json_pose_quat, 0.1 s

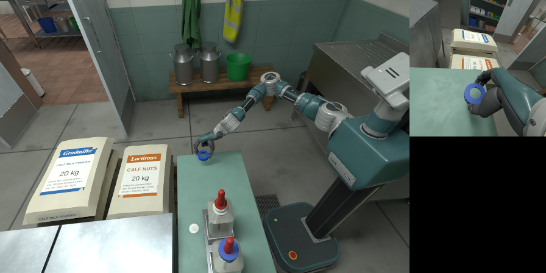R 569 -314 75, 20 29 -93, 83 -56 1, 50, tips 15 15 124, 24 80 125, 7 79 125, -10 42 56, -22 41 51. Camera 699 354 890, -14 -69 -71, -97 22 -2
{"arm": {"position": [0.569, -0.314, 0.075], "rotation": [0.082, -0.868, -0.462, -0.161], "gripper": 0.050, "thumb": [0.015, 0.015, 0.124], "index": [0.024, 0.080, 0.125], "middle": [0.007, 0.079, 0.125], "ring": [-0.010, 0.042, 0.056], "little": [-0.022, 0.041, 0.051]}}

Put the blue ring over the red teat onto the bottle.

{"arm": {"position": [0.579, -0.295, 0.127], "rotation": [0.097, -0.824, -0.537, -0.152], "gripper": 0.036, "thumb": [0.016, 0.032, 0.121], "index": [0.023, 0.070, 0.124], "middle": [0.006, 0.071, 0.123], "ring": [-0.010, 0.042, 0.057], "little": [-0.021, 0.041, 0.051]}}
